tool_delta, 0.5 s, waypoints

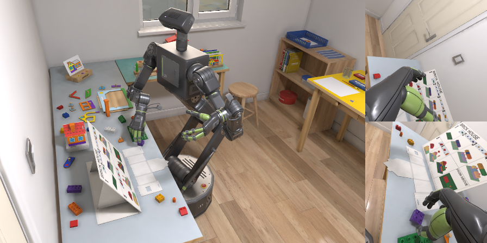R -206 1059 1389, -1 100 0, -25 0 -97, 48, tips 15 15 124, 24 78 125, 6 78 125, -10 41 66, -21 39 60. L 41 723 1058, -99 5 16, 14 -35 93, 96, tips 15 12 123, 21 -106 124, 4 -106 125, -13 -107 122, -28 -104 102. Base. Camera 1109, 2 56 83, 100 -3 0

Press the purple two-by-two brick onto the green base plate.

R501500512500500500499t500501500i500500500m500500500r500500500l500500500 L500500500 B500500500
